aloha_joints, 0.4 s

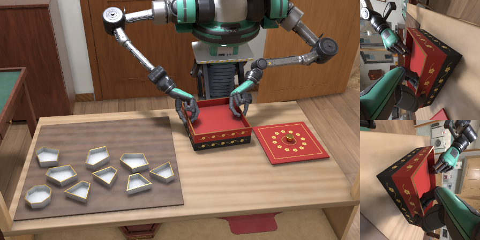R joints 51 88 -74 123 110 -18 -103, 432 -235 68, 68 4 -73, -8 100 -2, 12, tips 15 34 124, 23 61 125, 6 61 125, -10 42 59, -21 40 53. L joints 52 45 -81 129 14 -50 -5, 411 -7 66, 68 5 -73, -8 100 0, 11, tips 15 -35 123, 24 -61 124, 6 -61 125, -10 -42 56, -22 -41 51. Torso joints 280. Base. Camera 1658 -414 965, -80 10 -59, 12 99 0
[0.914, 0.791, -1.413, 2.248, 0.238, -0.880, -0.093, 0.12, 0.015, -0.035, 0.123, 0.024, -0.061, 0.124, 0.006, -0.061, 0.125, -0.010, -0.042, 0.056, -0.022, -0.041, 0.051, 0.883, 1.536, -1.299, 2.151, 1.915, -0.308, -1.790, 0.13, 0.015, 0.034, 0.124, 0.023, 0.061, 0.125, 0.006, 0.061, 0.125, -0.010, 0.042, 0.059, -0.021, 0.040, 0.053, 0.280, 0.000, 0.000, 0.000]

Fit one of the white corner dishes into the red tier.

[0.930, 0.794, -1.405, 2.265, 0.262, -0.896, -0.098, 0.13, 0.015, -0.033, 0.124, 0.024, -0.060, 0.125, 0.006, -0.061, 0.125, -0.010, -0.040, 0.062, -0.021, -0.039, 0.056, 0.894, 1.551, -1.287, 2.171, 1.903, -0.323, -1.760, 0.13, 0.015, 0.033, 0.124, 0.023, 0.061, 0.125, 0.006, 0.061, 0.126, -0.010, 0.041, 0.064, -0.021, 0.039, 0.058, 0.280, 0.000, 0.000, 0.000]
